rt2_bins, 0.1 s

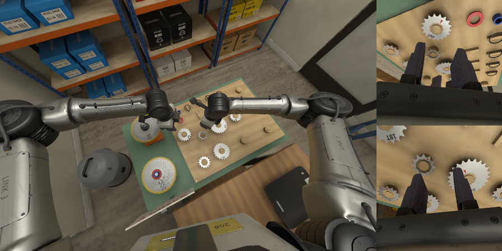R 433 -145 120, 7 9 -99, 78 -63 0, 40. L 438 19 158, -5 -16 -99, 96 -28 0, 40. Base. Camera 215 -11 691, 35 -7 -93, -19 -98 0

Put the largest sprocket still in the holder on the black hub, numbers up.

0 127 111 121 130 127 138 148 130 112 119 128 128 126 148 128 128 128
